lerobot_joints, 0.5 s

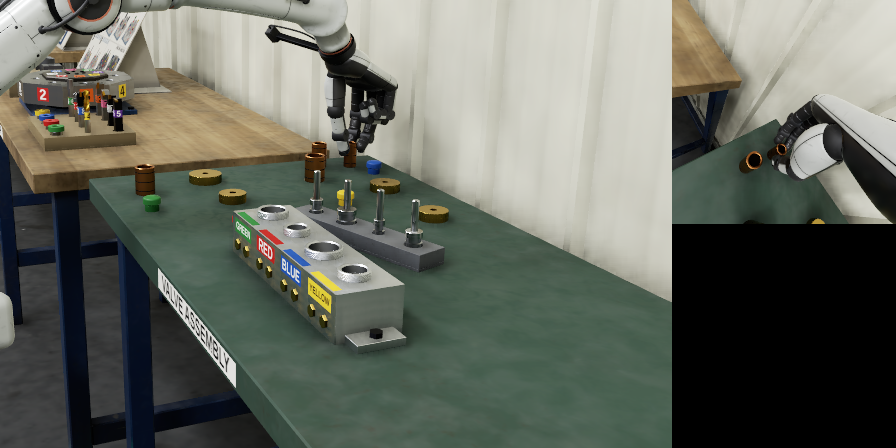R joints 12 47 52 3 53 -41, 879 -102 897, 2 1 -100, 99 12 3, 18, tips 21 45 177, 34 85 178, 9 84 178, -14 57 94, -30 55 84. Torso joints 378. Base. Camera -371 -1202 1275, 71 64 -31, 68 -73 3
{"j1.pos": 11.8, "j2.pos": 46.7, "j3.pos": 52.4, "j4.pos": 3.2, "j5.pos": 52.8, "j6.pos": -41.0, "grip.pos": 13, "thumb_x.pos": 21.1, "thumb_y.pos": 45.0, "thumb_z.pos": 176.7, "index_x.pos": 33.7, "index_y.pos": 85.0, "index_z.pos": 178.4, "middle_x.pos": 9.0, "middle_y.pos": 83.6, "middle_z.pos": 177.9, "ring_x.pos": -13.9, "ring_y.pos": 57.3, "ring_z.pos": 93.6, "little_x.pos": -30.0, "little_y.pos": 55.5, "little_z.pos": 84.2, "t1.pos": 377.9, "forward.pos": 0.0, "left.pos": 0.0, "turn_left.pos": 0.0}

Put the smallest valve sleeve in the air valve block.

{"j1.pos": 11.8, "j2.pos": 46.7, "j3.pos": 52.5, "j4.pos": 3.2, "j5.pos": 52.7, "j6.pos": -41.0, "grip.pos": 0, "thumb_x.pos": 22.2, "thumb_y.pos": 56.4, "thumb_z.pos": 173.9, "index_x.pos": 32.5, "index_y.pos": 77.6, "index_z.pos": 176.3, "middle_x.pos": 9.0, "middle_y.pos": 80.4, "middle_z.pos": 176.1, "ring_x.pos": -13.9, "ring_y.pos": 57.3, "ring_z.pos": 89.6, "little_x.pos": -29.0, "little_y.pos": 55.5, "little_z.pos": 80.3, "t1.pos": 378.0, "forward.pos": 0.0, "left.pos": -0.1, "turn_left.pos": 0.0}
